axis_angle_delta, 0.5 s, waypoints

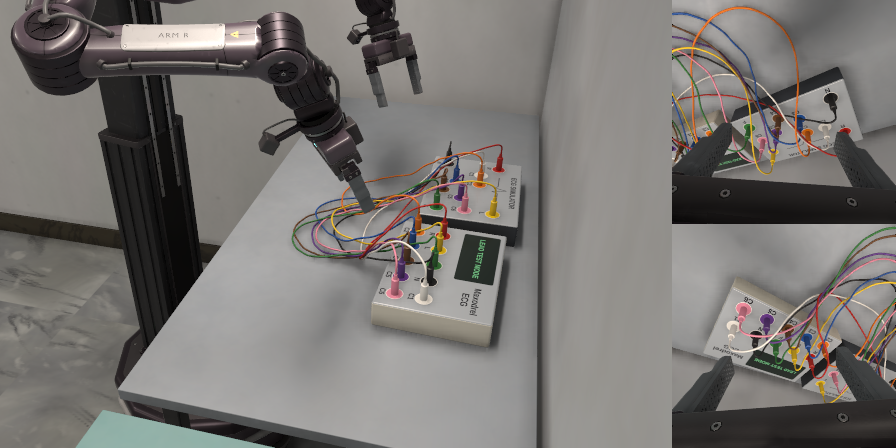R 509 -201 226, 28 29 -92, -71 70 0, 100. L 428 221 222, 37 -14 -92, 38 93 1, 100. Base. Camera 888 -1051 751, -37 76 -54, 90 43 0

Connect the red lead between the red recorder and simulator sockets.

done
